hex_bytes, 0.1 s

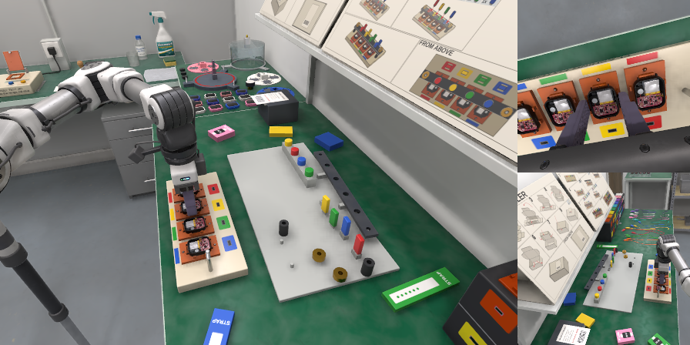R -160 463 518, 1 100 0, -29 1 96, 42. Base. Camera 506, -1 59 80, 100 2 0

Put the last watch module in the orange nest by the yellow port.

8008007E5800800800881800800800
